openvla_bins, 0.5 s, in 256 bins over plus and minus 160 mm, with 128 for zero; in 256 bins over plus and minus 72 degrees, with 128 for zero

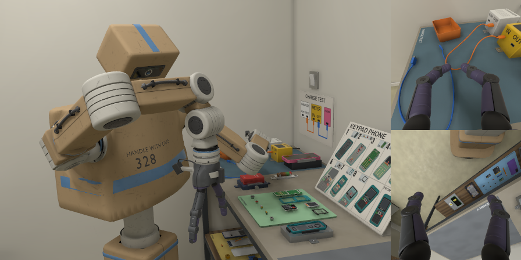R 33 213 892, 5 98 21, 51 -20 84, 126, tips 0 -74 146, 0 74 147. L 233 124 1839, -3 29 96, 100 -7 5, 18, tips 0 18 146, 0 -17 147. Base. Camera 581, -5 -98 -21

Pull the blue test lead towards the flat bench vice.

128 128 128 128 128 128 255 128 128 128 128 128 128 124 142 106 130 121 127 36 128 128 128 128 128 128 128 128 128
